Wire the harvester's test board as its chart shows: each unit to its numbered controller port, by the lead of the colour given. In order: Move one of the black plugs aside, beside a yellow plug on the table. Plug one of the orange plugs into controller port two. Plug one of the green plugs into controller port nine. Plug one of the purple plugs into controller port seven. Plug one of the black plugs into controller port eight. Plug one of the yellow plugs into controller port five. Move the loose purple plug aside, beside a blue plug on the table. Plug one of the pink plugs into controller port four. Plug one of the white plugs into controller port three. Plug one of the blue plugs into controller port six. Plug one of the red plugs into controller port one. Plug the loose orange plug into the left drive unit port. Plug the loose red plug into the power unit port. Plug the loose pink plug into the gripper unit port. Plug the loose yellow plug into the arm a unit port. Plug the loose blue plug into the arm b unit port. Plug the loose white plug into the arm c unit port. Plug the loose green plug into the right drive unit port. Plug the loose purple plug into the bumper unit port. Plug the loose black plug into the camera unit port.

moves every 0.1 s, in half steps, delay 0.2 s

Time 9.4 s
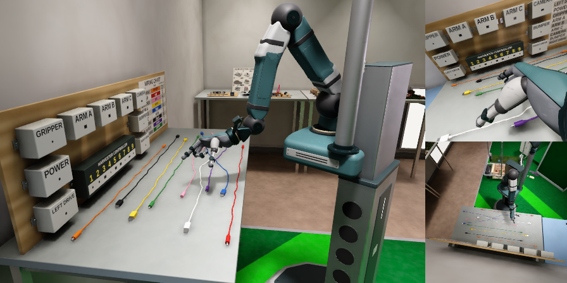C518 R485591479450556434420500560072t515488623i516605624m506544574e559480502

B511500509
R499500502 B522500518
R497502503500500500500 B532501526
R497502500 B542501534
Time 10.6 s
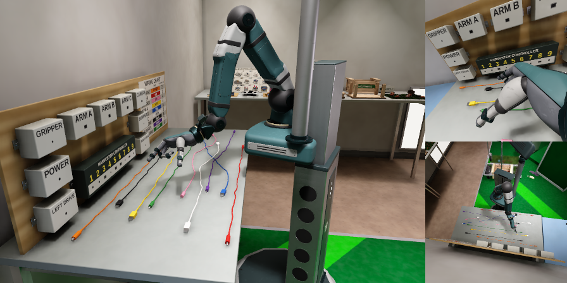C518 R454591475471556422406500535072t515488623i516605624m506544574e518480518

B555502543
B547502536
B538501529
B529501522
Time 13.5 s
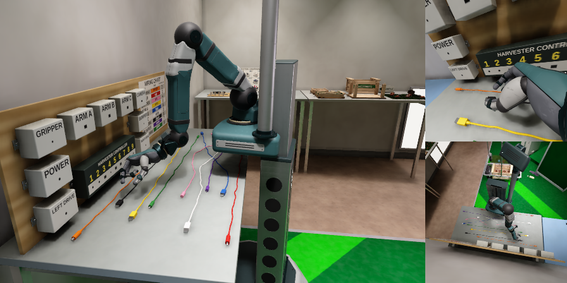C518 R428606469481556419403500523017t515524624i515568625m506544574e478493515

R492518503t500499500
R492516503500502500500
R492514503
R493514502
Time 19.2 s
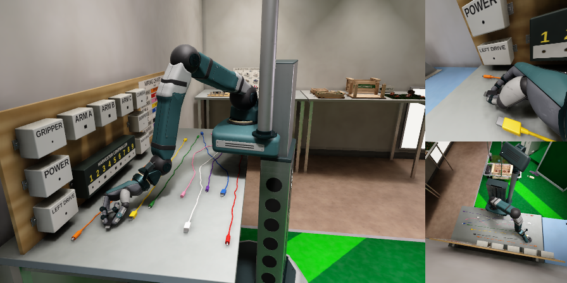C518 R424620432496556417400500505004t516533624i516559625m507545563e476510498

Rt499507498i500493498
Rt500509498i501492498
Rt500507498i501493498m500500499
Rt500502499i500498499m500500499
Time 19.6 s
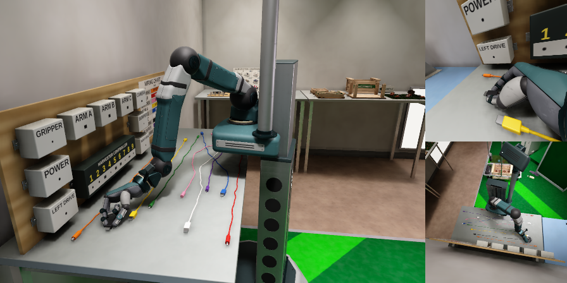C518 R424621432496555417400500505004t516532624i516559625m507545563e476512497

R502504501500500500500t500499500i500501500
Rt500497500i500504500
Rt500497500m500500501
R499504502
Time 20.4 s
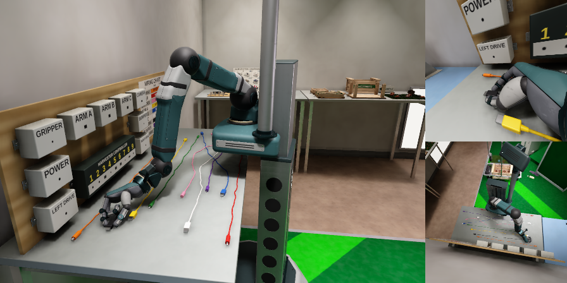C518 R424621432496555417400499505009t517529624i516561624m507545564e476512497

R503454518506498502500t498504501i500498501m500498511
R505450544516498506500i500496500
R507452572526496509500t499505500i501494500
R509458590531494511500t500506500i501494500
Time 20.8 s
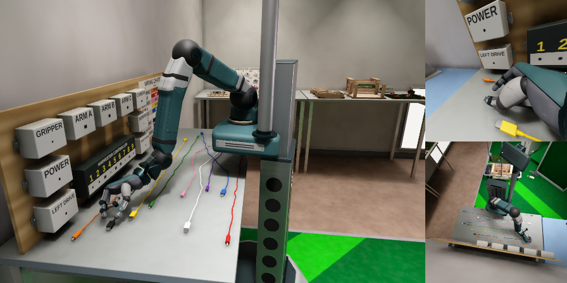C518 R425614435495558419400498504008t516530625i515563626m507543569e478506500

R511464597532494512500t500506500i501495500
R510468599533494510500t500505500i500494500
R510468599535494509500t500505500i500494500
R510466599535492509500t500506500i501495500
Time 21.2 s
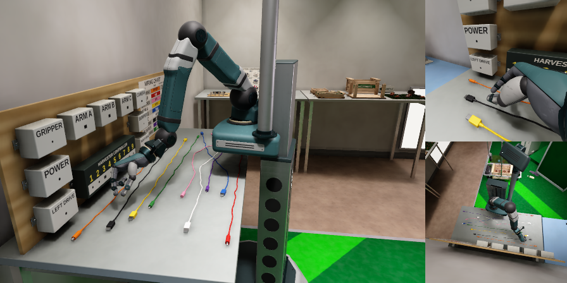C518 R426606455493574433401489499000t515536625i516557626m507543574e482492511

R510466599534492506500t500503499i501497499
R509468600536494505500t500506498i501493498m500500499
R507470602534494503500m500500497
R509470600533494502500t500505499i500497499
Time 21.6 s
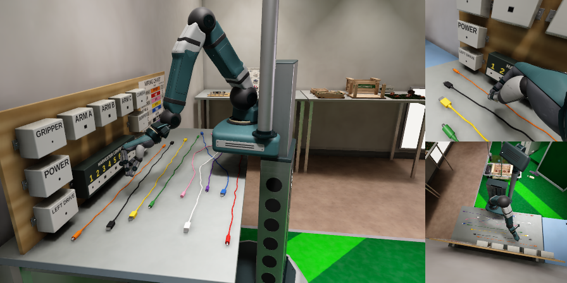C518 R429599479491589456402485490000t515539625i517551625m507543574e492477528

R508470594531494501500t501506499i501496499m500500497
R506474582527494499500m500500498
R503482564521496500500t500504498i500498499
R500490537t500505498i500497499
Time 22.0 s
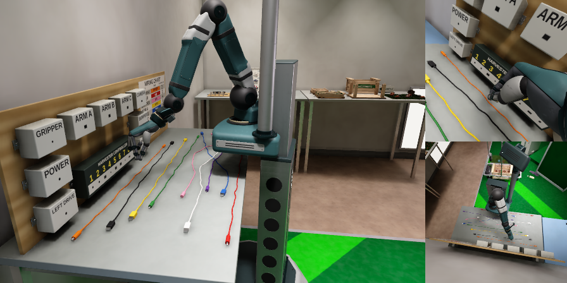C518 R431593497491596474402486483000t515540625i517550625m507543571e500471536

R500498516506500500500
Rm500500499
hold
R499498502m500501498
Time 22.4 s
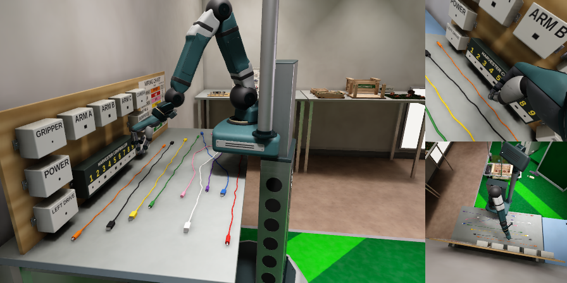C518 R431592504492598481403488481000t515541624i517552626m507543570e505469541

R499498502500500500500
R500500500t501503499i501499500
Rt500491502i499514503m500500501
Rt500475503i498529503m500499503
Rt500460501i499548498m500499505
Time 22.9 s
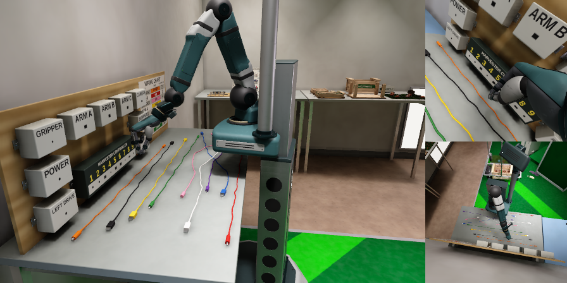C518 R431592504492598481403488481000t515541624i517553626m507544568e505469541

Rt501461499m499500505
Rt501471497m500500502
Rt500482496i500514496m500500502
Rt500490497m500500501
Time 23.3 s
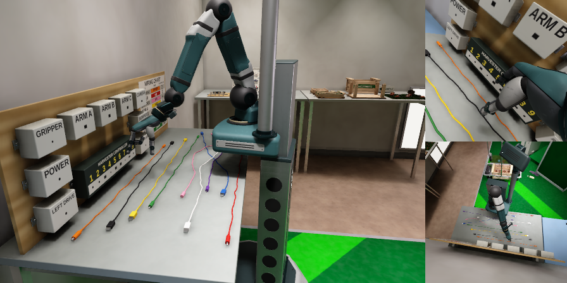C518 R431592504492598481403488481053t515501626i516595627m506543573e505469541

hold
hold
hold
hold
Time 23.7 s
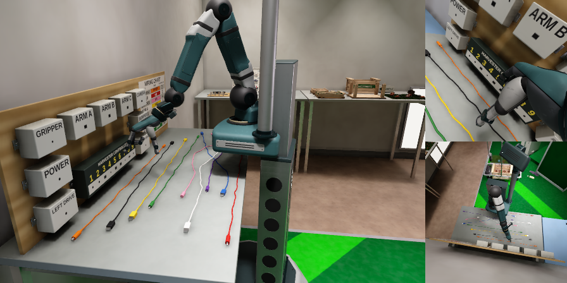C518 R431592504492598481403488481070t515488623i515603625m506543575e505469541

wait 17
R506492521510494498500t500516502i500488501
R512484545521490497500t500518499
R517478560527486497500t500516497i500489499
R517474565529482494500t500511491i500491491
R518474568532482491500t500511484i500489484
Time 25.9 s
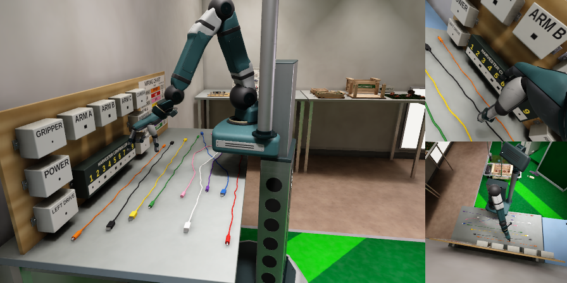C518 R432590509493599488403490476054t516499624i515593626m506543575e508468543

R518476574530482489500t500511486i500489484
R520478578529482488500t501511491i501491490
R521480582529482485500t501511496i501490496
R525486590527484481500t500502499i500500498
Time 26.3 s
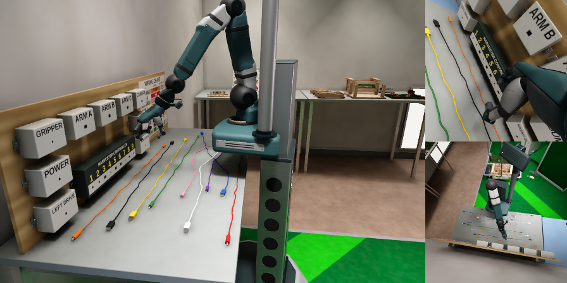C518 R438584525500599512408504461030t516516608i516578610m506543575e521465549

R527496597522490477500t500502499i501497499m500500498
R530516600517500475500i501496500m500500499
R530534600509512474500i500496501m500501500
R526546599506518478500t500503500i500496500m500500501
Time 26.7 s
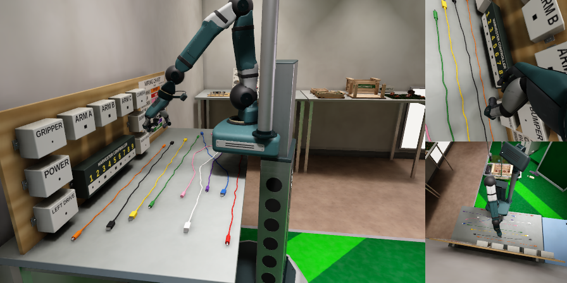C518 R443582542510596528413522455022t517521606i516574607m506543574e525465551

R520548602505518485500t500502500
R509550603505518497500t501505499i501495498m500500497
R498550604506518508500t500499500i500499500m500499500
R487546600510516519500t500502499i500496499m500500499
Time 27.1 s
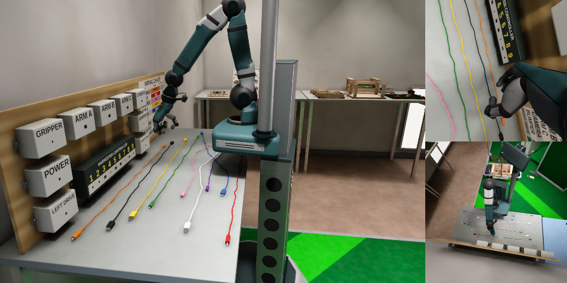C518 R449590561527591530414537465017t517524606i517569607m506544574e517465553

R481542595513514527500t500500501i500502501m500500502
R479538585515512532500
R474534578517510533500
R474530573519508533500
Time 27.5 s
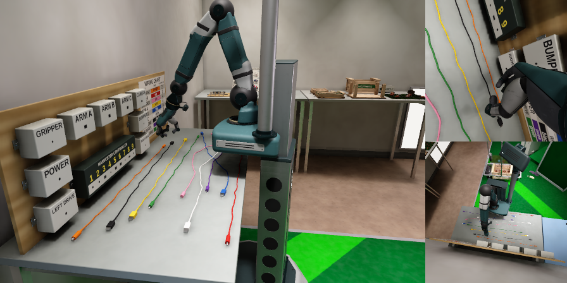C518 R447600581520592533407528478013t517526606i518566607m506543573e507468559

R475530568519508533500
R475534566521506531500
R473542561519506530500
R476548546516504522500
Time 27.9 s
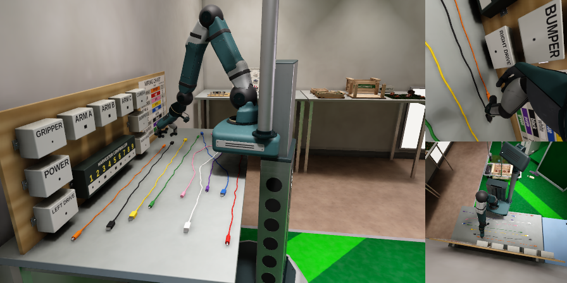C518 R440607596502590543401508487015t517526607i518568608m506544574e496473567

R484550528509502513500
R493532515
R499512504
R500502500502500501500
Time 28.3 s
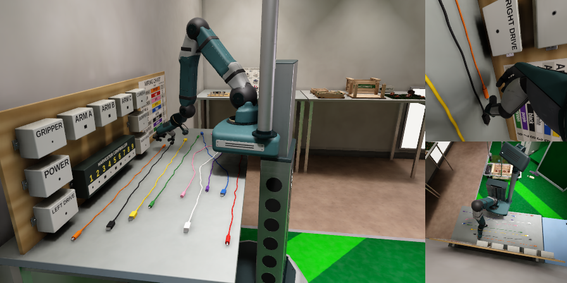C518 R435616606490584553401494490015t517526607i518568608m506544574e482484577

R500500500
hold
hold
hold
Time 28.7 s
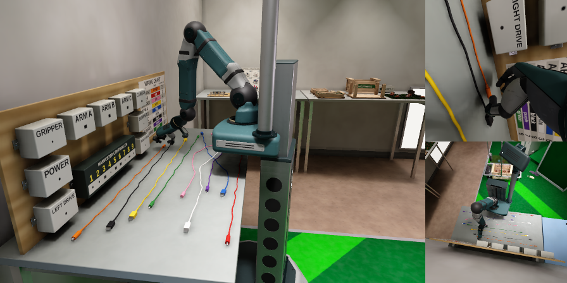C518 R435618606489584554401493490015t517526607i518568608m506544574e480486578

R495518506
R488534511
R491534508
R497522503
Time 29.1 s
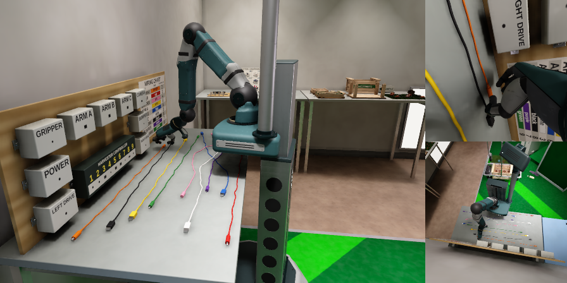C518 R433621608489584554401493491015t517526607i518568608m506544574e477489580

R500510500
hold
hold
Rt501504500i500495500
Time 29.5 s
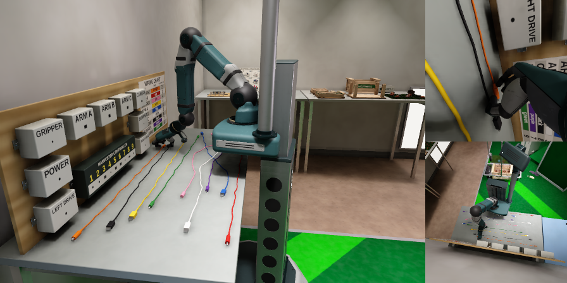C518 R433624608490584554401494491014t516526606i518568608m506544574e475492581

hold
Ri500495500
Rt501503500i500495500
Ri500495500
R500502500t502503500i501495500
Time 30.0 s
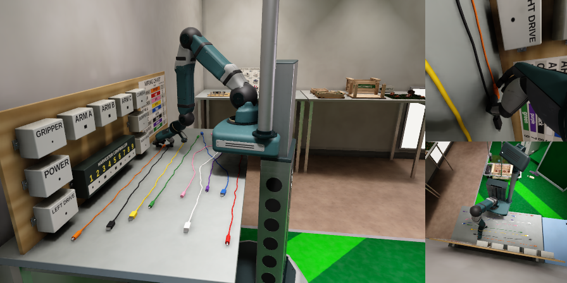C518 R433624608490584554401494491010t516529606i518563608m506544574e475492581

Rt502503501i501495500
Rt501504500i500495500
Rt501504500i500495500
Rt501500500i500499500
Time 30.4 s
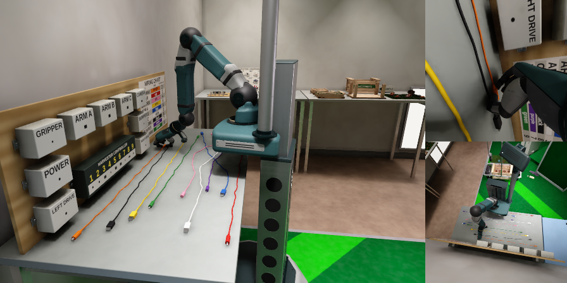C518 R433624608489584554401493491004t517531606i519558608m506544574e475492581

Rt501502499i500497499m500500499
Rt502505498i501495498m500500497
Rt502506498i501494497
Rm500500497
